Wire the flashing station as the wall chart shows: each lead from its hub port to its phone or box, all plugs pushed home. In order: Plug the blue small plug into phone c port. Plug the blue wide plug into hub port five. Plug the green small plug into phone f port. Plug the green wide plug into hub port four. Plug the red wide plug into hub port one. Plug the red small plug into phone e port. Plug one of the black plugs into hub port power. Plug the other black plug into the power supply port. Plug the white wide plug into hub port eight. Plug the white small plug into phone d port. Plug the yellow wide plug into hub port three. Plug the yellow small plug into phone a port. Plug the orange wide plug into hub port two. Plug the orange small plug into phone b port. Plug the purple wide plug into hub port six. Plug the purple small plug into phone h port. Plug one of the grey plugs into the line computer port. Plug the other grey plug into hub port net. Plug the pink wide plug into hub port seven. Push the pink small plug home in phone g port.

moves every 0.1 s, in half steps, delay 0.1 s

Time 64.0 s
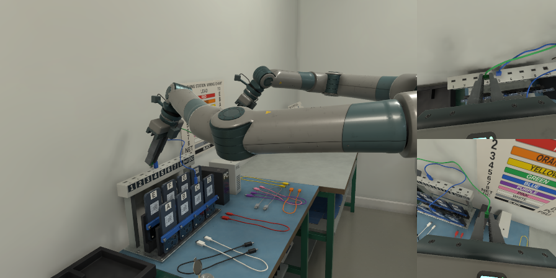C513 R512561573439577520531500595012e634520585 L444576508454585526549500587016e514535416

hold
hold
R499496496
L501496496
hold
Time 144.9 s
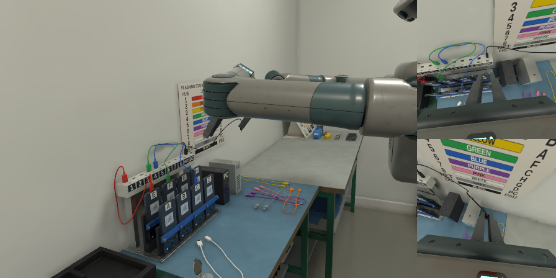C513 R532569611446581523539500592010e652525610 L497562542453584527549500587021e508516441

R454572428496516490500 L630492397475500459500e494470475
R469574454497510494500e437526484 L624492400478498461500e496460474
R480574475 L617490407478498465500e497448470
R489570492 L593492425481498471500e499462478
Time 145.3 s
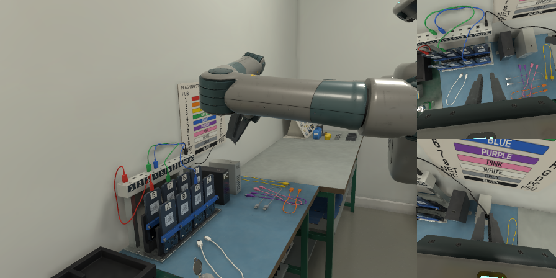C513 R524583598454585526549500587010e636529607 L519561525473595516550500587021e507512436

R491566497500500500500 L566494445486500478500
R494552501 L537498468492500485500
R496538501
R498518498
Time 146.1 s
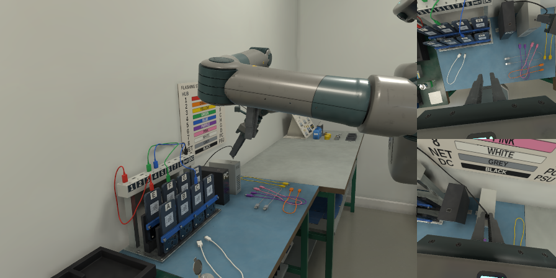C513 R522597598454585526549500587010e634536606 L532560514488599507549500587021e507507433

R498502498
R492508501
R490514504
R489516506 L502498498
R490512504
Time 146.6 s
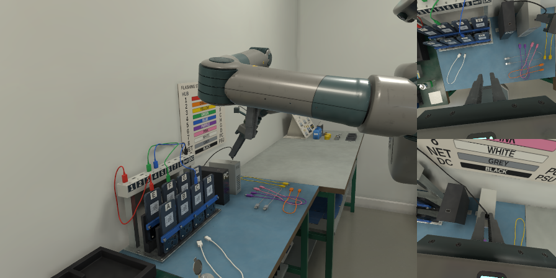C513 R520599598454585526549500587010e633536606 L532560514488599507549500587021e507507433

R490506502
R494504501
R496504501
R498504500
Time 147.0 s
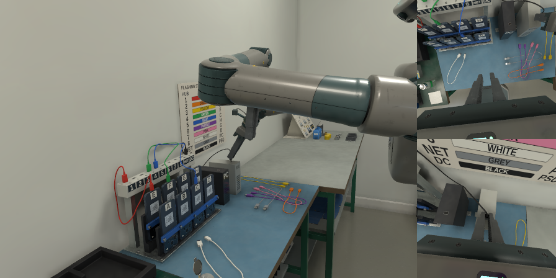C513 R519601599454585526549500587010e631538605 L532560514488599507549500587021e507507433

R498508500
R500512498500500502500
R500516498501500504500
R502520498503500506500
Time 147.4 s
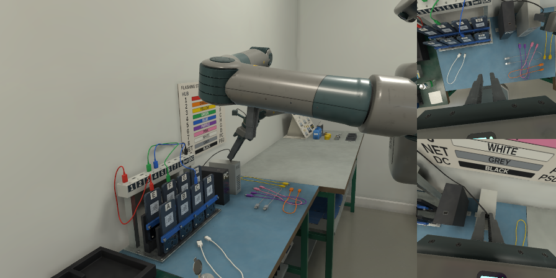C513 R519602599454585526549500587010e632538605 L532560514488599507549500587021e507507433

R502524498503500506500
R502526498503500506500
R502526498503500504500
hold
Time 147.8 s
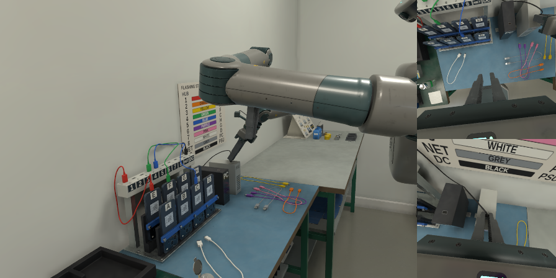C513 R519604599450582528549500587010e634540605 L532560514488599507549500587021e507507433

hold
hold
R502512498
R502506498
R502502498
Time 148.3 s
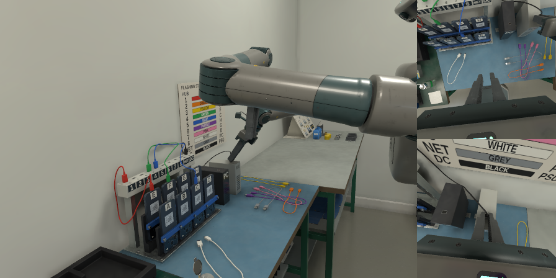C513 R519603599449581529549500587010e634541605 L532560514488599507549500587021e507507433

R501496496
R501494496
hold
hold
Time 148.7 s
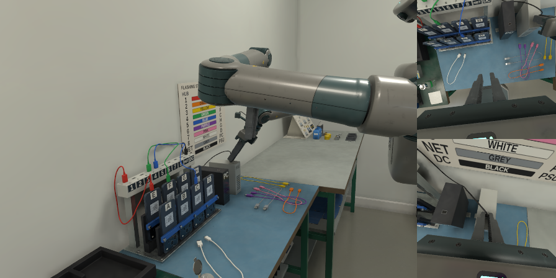C513 R519603599450582528549500587010e634540605 L532560514488599507549500587021e507507433

hold
L496506490499490496508
R502494498500500500511 L487518482497478492500
R502496498 L473536470493456483500
L462552461492438475500
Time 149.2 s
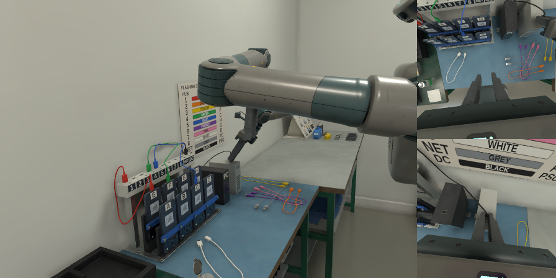C513 R519603599450582528549500587020e634540605 L531562513490599505542500591029e506509431

R503494495 L452564455493422469500
R507486493 L446570454497414466500
R514468488 L444572454503410465500
R524450484 L445572456507410465500
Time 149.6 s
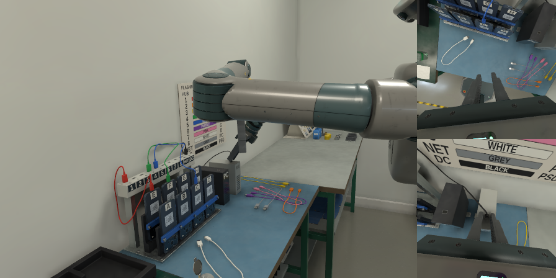C513 R519603599450582528549500587021e634540606 L524571507506600500503499600029e503517424

R529430481 L443570458511410464500
R533416481500500500525 L441570461515410467500e491572380
R543410475500498500500 L438572463521408468500
R556412469500494498500 L436570464526408472500
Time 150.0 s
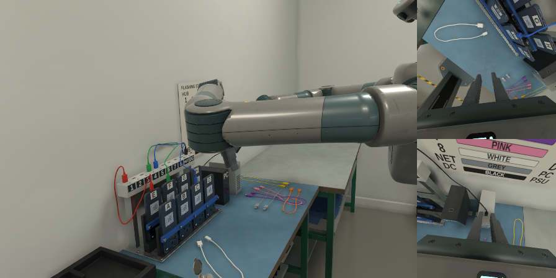C513 R524592596450582528549500587023e638535607 L513584500524596514450500587029e500530406

R582432457499486496500 L432570464529408475500
R605458447497478494500 L430568464531410481500
R624486438497472492500 L426568465534410487500
R634500437496468490500e607488512 L424566467535410490500
